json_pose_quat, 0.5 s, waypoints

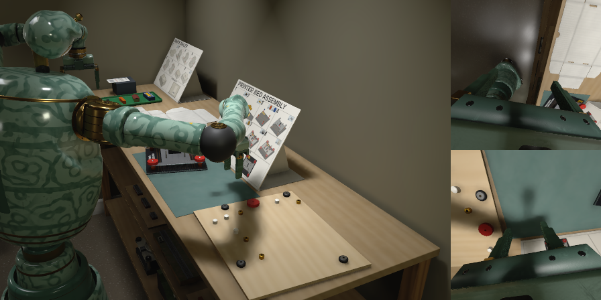R 427 -432 82, 1 1 -100, 46 89 1, 59. L 463 286 239, 0 0 -100, 78 -62 0, 110. Base. Camera -659 -1074 720, 78 48 -41, 53 -85 1
{"right": {"position": [0.427, -0.432, 0.082], "rotation": [0.003, 0.236, 0.972, 0.004], "gripper": 0.059}, "left": {"position": [0.463, 0.286, 0.239], "rotation": [0.001, -0.900, -0.436, 0.000], "gripper": 0.110}, "base": [0.000, 0.000, 0.000]}

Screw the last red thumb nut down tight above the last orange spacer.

{"right": {"position": [0.384, -0.521, 0.075], "rotation": [0.002, -0.096, 0.995, 0.003]}, "left": {"rotation": [0.002, -0.900, -0.436, 0.000]}}
